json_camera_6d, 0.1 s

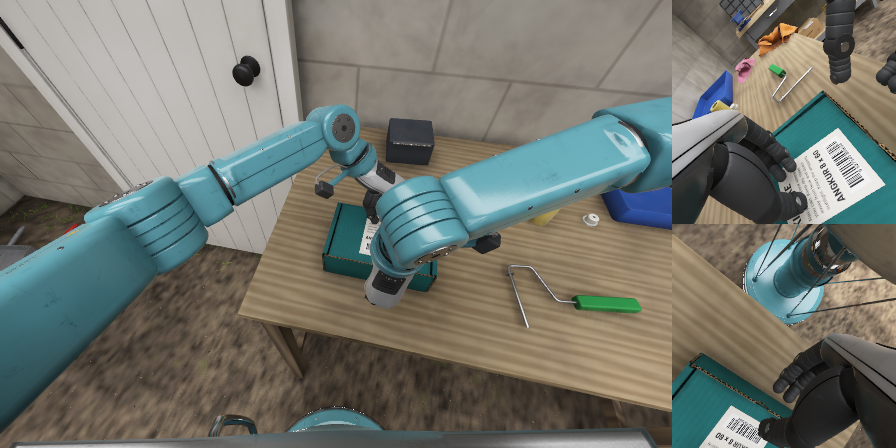R 86 69 485, 14 -16 98, -32 92 20, 29, tips 15 25 124, 21 69 125, 4 69 125. L 99 -8 586, 2 61 80, -99 -11 11, 22, tips 14 -28 124, 21 -65 126, 4 -65 126. Base. Head -1 53. Camera 558, 0 -60 -80
{"right": {"position": [0.086, 0.069, 0.485], "rotation": [0.936, 0.344, -0.075, -0.324, 0.924, 0.201], "gripper": 0.029, "thumb": [0.015, 0.025, 0.124], "index": [0.021, 0.069, 0.125], "middle": [0.004, 0.069, 0.125]}, "left": {"position": [0.099, -0.008, 0.586], "rotation": [-0.148, 0.789, -0.596, -0.989, -0.105, 0.106], "gripper": 0.022, "thumb": [0.014, -0.028, 0.124], "index": [0.021, -0.065, 0.126], "middle": [0.004, -0.065, 0.126]}, "base": [0.000, 0.000, 0.000], "head": [-0.019, 0.924]}

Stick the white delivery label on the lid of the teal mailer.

{"right": {"position": [0.123, 0.066, 0.464], "rotation": [0.917, 0.384, -0.105, -0.356, 0.910, 0.213], "gripper": 0.039, "thumb": [0.015, 0.020, 0.124], "index": [0.021, 0.073, 0.125], "middle": [0.004, 0.073, 0.125]}, "left": {"position": [0.095, 0.008, 0.578], "rotation": [-0.149, 0.787, -0.598, -0.989, -0.105, 0.109], "gripper": 0.023, "thumb": [0.015, -0.028, 0.125], "index": [0.021, -0.065, 0.126], "middle": [0.004, -0.065, 0.126]}, "base": [0.000, 0.000, 0.000], "head": [-0.016, 0.924]}
